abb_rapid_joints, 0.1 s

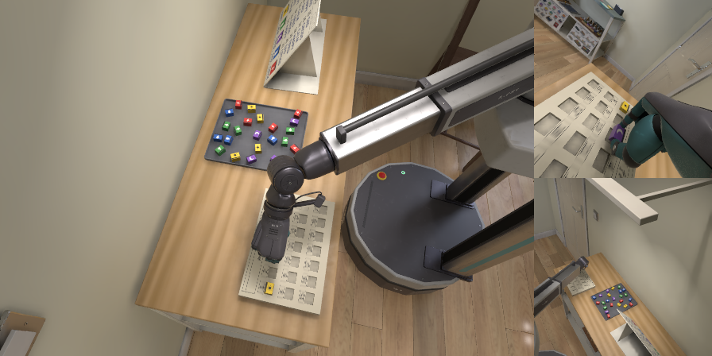R joints -40 77 207 34 -58 -68, 540 544 53, 1 0 -100, -8 100 -1, 5, tips 16 29 121, 16 65 123, 7 33 70, -8 29 64, -17 31 56. Torso joints 705. Base. Camera 496 779 855, 14 -47 -87, -95 -31 1
MoveAbsJ [-40.3,77.4,206.9,34.3,-58.3,-67.7], vmax, fine, tool0;
g_MoveTo 4.8;
Set_thumb [15.9,29.0,121.4];
Set_index [15.7,64.8,122.6];
Set_middle [7.0,32.8,70.1];
Set_ring [-7.9,28.6,64.5];
Set_little [-17.0,31.1,56.4];
Set_torso [704.6];
Set_base [0.0,0.0,0.0];

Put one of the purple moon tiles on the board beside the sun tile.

MoveAbsJ [-40.1,77.1,210.5,35.2,-59.0,-68.8], vmax, fine, tool0;
g_MoveTo 0.0;
Set_thumb [17.4,42.1,117.3];
Set_index [17.6,50.8,119.5];
Set_middle [7.0,33.0,70.1];
Set_ring [-8.0,28.7,63.0];
Set_little [-16.5,31.1,57.0];
